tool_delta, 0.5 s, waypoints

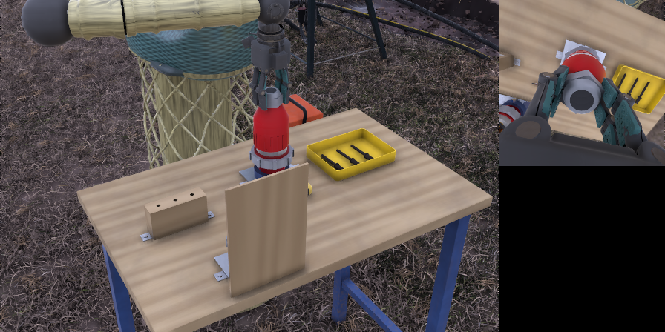R 39 679 1354, 0 100 1, 86 -1 50, 50. Base. Camera 913, -1 54 84, 100 2 0

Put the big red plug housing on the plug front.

R499500506500500500490 B500500500
